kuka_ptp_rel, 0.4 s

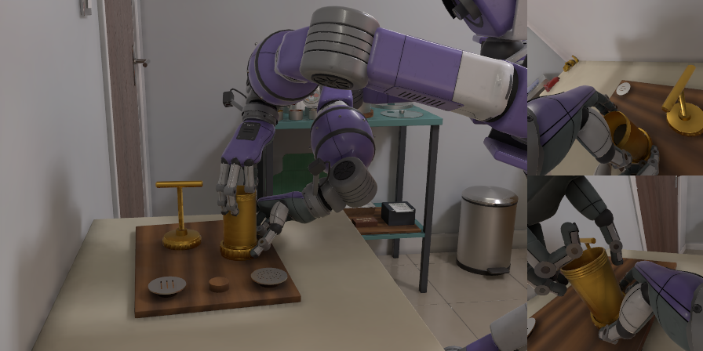R joints 123 1 -119 104 -155 87 5, 545 121 29, 55 55 -63, 71 -71 -1, 44, tips 15 6 125, 15 85 125, 6 45 63, -10 43 56. L joints 143 20 -113 92 87 -104 145, 550 130 112, 0 -1 -100, -19 -98 1, 66, tips 15 -6 124, 24 -87 125, 6 -87 125, -10 -40 66. Torso joints 309. Camera 322 1101 438, 18 -95 -27, -98 -19 0

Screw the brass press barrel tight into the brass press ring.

R: PTP_REL {A1 0.14, A2 0.08, A3 0.08, A4 0.18, A5 0.06, A6 0.08, A7 -0.01}
R: GRIP(28.8)
L: PTP_REL {A1 0.70, A2 -5.34, A3 -4.46, A4 -11.64, A5 12.69, A6 -2.13, A7 12.25}
L: GRIP(66.2)
SET_torso({t1 -0.9})
